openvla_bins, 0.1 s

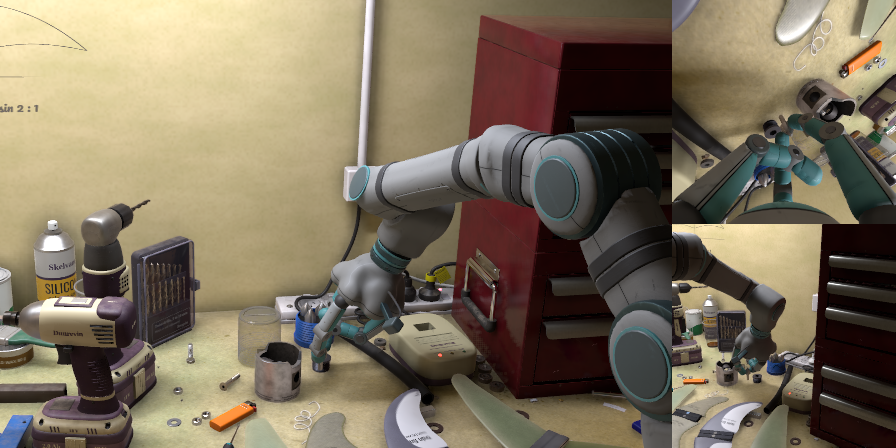R -12 198 1392, -48 78 40, -85 -52 -1, 27, tips 0 34 120, 16 8 182, -17 6 182. Camera 1618, 4 -94 -34

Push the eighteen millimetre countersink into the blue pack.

128 117 137 130 136 136 16 128 128 128 128 128 128 128 128 128
